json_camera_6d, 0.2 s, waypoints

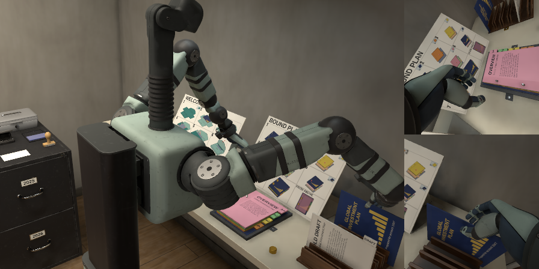R 533 218 1217, -24 59 77, 82 -31 49, 18, tips 13 24 105, 18 55 106, 3 55 105, -11 55 102. L 140 106 1488, -10 95 30, -99 -8 -6, 35, tips 13 -16 104, 18 -63 105, 3 -64 105, -10 -64 102. Base. Camera 843, 3 -92 -39
{"right": {"position": [0.533, 0.218, 1.217], "rotation": [-0.526, -0.745, 0.410, 0.816, -0.306, 0.491], "gripper": 0.018, "thumb": [0.013, 0.024, 0.105], "index": [0.018, 0.055, 0.106], "middle": [0.003, 0.055, 0.105], "ring": [-0.011, 0.055, 0.102]}, "left": {"position": [0.140, 0.106, 1.488], "rotation": [0.027, 0.307, -0.951, -0.995, -0.084, -0.055], "gripper": 0.035, "thumb": [0.013, -0.016, 0.104], "index": [0.018, -0.063, 0.105], "middle": [0.003, -0.064, 0.105], "ring": [-0.010, -0.064, 0.102]}, "base": [0.000, 0.000, 0.000]}

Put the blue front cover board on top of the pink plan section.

{"right": {"position": [0.532, 0.239, 1.227], "rotation": [-0.523, -0.748, 0.409, 0.818, -0.307, 0.486], "gripper": 0.018, "thumb": [0.013, 0.023, 0.105], "index": [0.018, 0.055, 0.105], "middle": [0.003, 0.055, 0.105], "ring": [-0.011, 0.055, 0.102]}, "left": {"position": [0.139, 0.105, 1.488], "rotation": [0.026, 0.306, -0.952, -0.995, -0.084, -0.055], "gripper": 0.035, "thumb": [0.013, -0.016, 0.104], "index": [0.018, -0.063, 0.105], "middle": [0.004, -0.064, 0.105], "ring": [-0.010, -0.064, 0.102]}, "base": [0.000, 0.000, 0.000]}
